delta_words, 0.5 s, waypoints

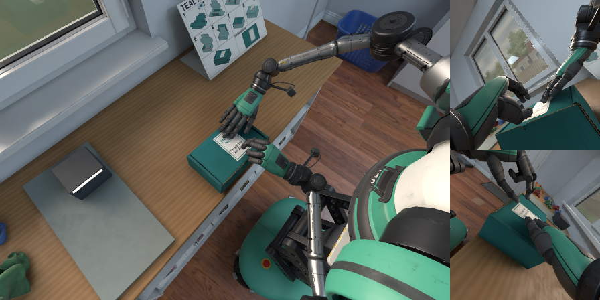R 90 725 479, -14 98 -15, -62 -21 -76, 30, tips 55 104 74, 27 143 97, 5 155 100, -19 145 97, -40 123 85. L 95 654 345, -74 51 44, 46 86 -22, 16, tips 15 -31 125, 24 -62 125, 6 -63 125, -10 -40 66, -22 -39 59. Base. Camera 1545, 3 89 46, 100 -3 0

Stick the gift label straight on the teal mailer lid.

R right 6 down 16 away 4 tipaway 3 tipright 4 close 15t500500500i500489511m497481518r502492508 L left 2 down 1 away 3 tipaway 0 close 1t500500500i500500500m500500500r500500499l500500500 B500500500
